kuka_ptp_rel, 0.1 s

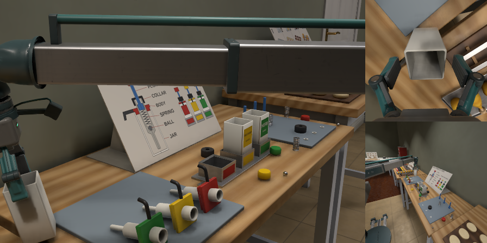R joints -37 91 286 278 -3 -102 -17, 838 588 110, -11 -15 -98, -81 59 0, 85. Torso joints 639. Base. Camera 224 931 425, 57 -77 -29, -80 -59 -1

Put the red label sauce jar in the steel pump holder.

PTP_REL {A1 0.00, A2 -0.09, A3 -0.2, A4 -0.2, A5 0.00, A6 0.09, A7 0.00}
